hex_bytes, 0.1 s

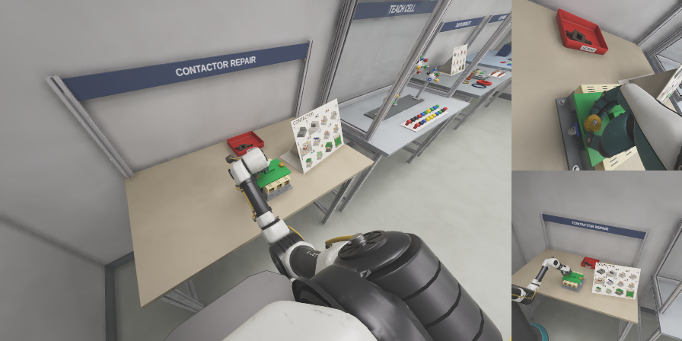R 4 594 537, 0 100 -1, 18 1 98, 26, tips 15 27 124, 24 68 125, 6 68 125, -10 43 56, -22 42 51. Base. Head -32 46. Camera 709, 0 72 69, 100 0 0

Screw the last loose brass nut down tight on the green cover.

80080080080880457FBB8800800800800800800800800800800800800800800800800800800800800
